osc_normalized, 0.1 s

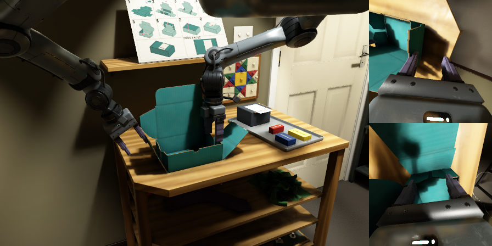R 411 -84 879, 0 -1 -100, -100 2 0, 74. L 415 213 899, -1 -46 -89, 2 89 -46, 60. Base. Camera -427 384 1308, 86 -36 -37, -40 -92 -3

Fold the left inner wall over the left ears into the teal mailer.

[0.000, 0.000, 0.000, 0.000, 0.000, 0.000, -0.58, 0.000, -0.093, 0.003, 0.020, -0.004, 0.000, -0.27, 0.000, 0.000, 0.000]
